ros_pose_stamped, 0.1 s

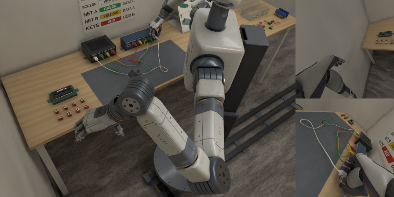R 302 -645 50, 1 2 -100, 74 67 2, 14, tips 17 32 124, 25 62 125, 6 61 125, -10 43 56, -22 42 51. L 396 484 478, 0 0 -100, -100 0 0, 96, tips 15 12 123, 21 -106 124, 4 -106 125, -13 -107 122, -28 -104 102. Base. Camera 243 875 1097, 4 -66 -75, -99 -10 4
right_pose: {position: {x: 0.3023, y: -0.6454, z: 0.0502}, orientation: {x: 0.406, y: 0.914, z: 0.011, w: 0.000}}
right_gripper: {position: 0.0143}
right_thumb: {thumb_x: 0.0168, thumb_y: 0.0322, thumb_z: 0.1240}
right_index: {index_x: 0.0246, index_y: 0.0618, index_z: 0.1250}
right_middle: {middle_x: 0.0059, middle_y: 0.0611, middle_z: 0.1254}
right_ring: {ring_x: -0.0100, ring_y: 0.0434, ring_z: 0.0557}
right_little: {little_x: -0.0220, little_y: 0.0418, little_z: 0.0507}
left_pose: {position: {x: 0.3958, y: 0.4839, z: 0.4781}, orientation: {x: 0.707, y: -0.707, z: 0.000, w: 0.000}}
left_gripper: {position: 0.0960}
left_thumb: {thumb_x: 0.0150, thumb_y: 0.0120, thumb_z: 0.1231}
left_index: {index_x: 0.0211, index_y: -0.1057, index_z: 0.1242}
left_middle: {middle_x: 0.0040, middle_y: -0.1062, middle_z: 0.1253}
left_ring: {ring_x: -0.0126, ring_y: -0.1069, ring_z: 0.1215}
left_little: {little_x: -0.0281, little_y: -0.1044, little_z: 0.1022}
base: {forward: 0.0000, left: 0.0000, turn_left: 0.000}

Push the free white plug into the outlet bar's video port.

right_pose: {position: {x: 0.3056, y: -0.6528, z: 0.0497}, orientation: {x: 0.401, y: 0.916, z: 0.009, w: 0.001}}
right_gripper: {position: 0.0003}
right_thumb: {thumb_x: 0.0184, thumb_y: 0.0578, thumb_z: 0.1139}
right_index: {index_x: 0.0221, index_y: 0.0488, index_z: 0.1203}
right_middle: {middle_x: 0.0053, middle_y: 0.0492, middle_z: 0.1202}
right_ring: {ring_x: -0.0103, ring_y: 0.0428, ring_z: 0.0559}
right_little: {little_x: -0.0217, little_y: 0.0418, little_z: 0.0506}
left_pose: {position: {x: 0.3965, y: 0.4829, z: 0.4783}, orientation: {x: 0.707, y: -0.707, z: 0.000, w: 0.000}}
base: {forward: 0.0001, left: 0.0001, turn_left: 0.000}
